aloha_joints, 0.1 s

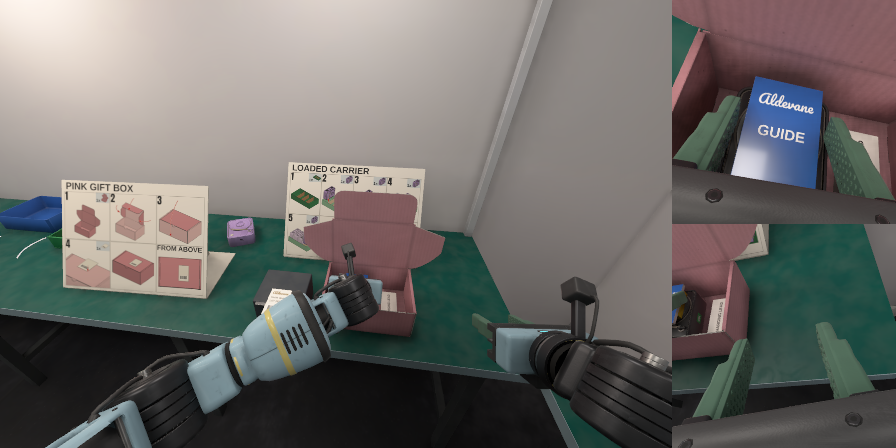R joints 72 55 -54 137 21 -80 -116, 516 -216 187, 82 9 -57, 10 -99 -1, 50. L joints 77 6 -59 76 1 -70 -121, 685 25 73, 79 1 -62, 0 -100 -1, 68. Torso joints 404. Base. Camera 203 12 568, 83 11 -55, 13 -99 0
[1.337, 0.107, -1.038, 1.331, 0.020, -1.226, -2.111, 0.62, 1.251, 0.955, -0.950, 2.390, 0.366, -1.389, -2.026, 0.45, 0.404, 0.000, 0.000, 0.000]

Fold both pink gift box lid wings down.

[1.353, 0.110, -1.030, 1.355, 0.036, -1.255, -2.124, 0.62, 1.266, 0.953, -0.950, 2.347, 0.397, -1.332, -2.067, 0.50, 0.404, 0.000, 0.000, 0.000]
